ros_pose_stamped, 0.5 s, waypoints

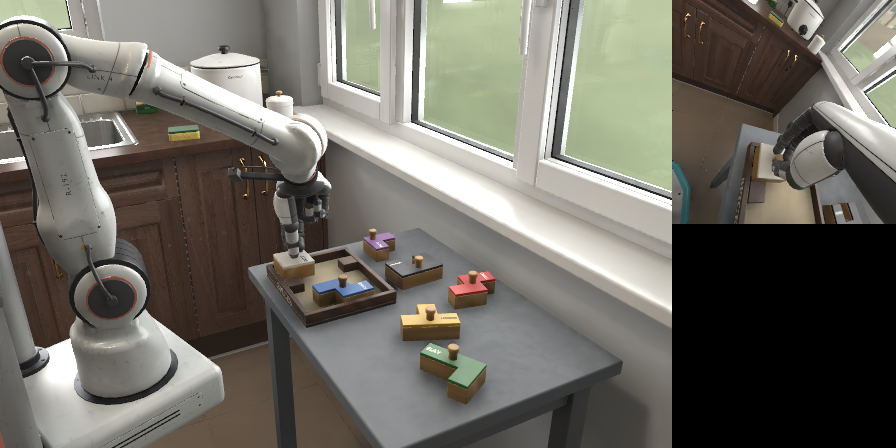R 447 -1 83, 2 2 -100, 66 75 3, 6, tips 22 50 176, 33 80 178, 9 75 177, -14 60 80, -31 59 73. Camera -263 -865 616, 64 66 -40, 71 -70 -3
pose: {position: {x: 0.4471, y: -0.0009, z: 0.0830}, orientation: {x: 0.351, y: 0.936, z: 0.012, w: 0.005}}
gripper: {position: 0.0058}
thumb: {thumb_x: 0.0221, thumb_y: 0.0501, thumb_z: 0.1759}
index: {index_x: 0.0333, index_y: 0.0796, index_z: 0.1778}
middle: {middle_x: 0.0092, middle_y: 0.0747, middle_z: 0.1775}
ring: {ring_x: -0.0145, ring_y: 0.0600, ring_z: 0.0801}
little: {little_x: -0.0309, little_y: 0.0593, little_z: 0.0727}

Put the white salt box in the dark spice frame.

pose: {position: {x: 0.4448, y: -0.0008, z: 0.0718}, orientation: {x: 0.351, y: 0.936, z: 0.013, w: 0.006}}
gripper: {position: 0.0000}
thumb: {thumb_x: 0.0211, thumb_y: 0.0621, thumb_z: 0.1729}
index: {index_x: 0.0318, index_y: 0.0725, index_z: 0.1754}
middle: {middle_x: 0.0083, middle_y: 0.0682, middle_z: 0.1746}
ring: {ring_x: -0.0148, ring_y: 0.0604, ring_z: 0.0798}
little: {little_x: -0.0303, little_y: 0.0593, little_z: 0.0727}
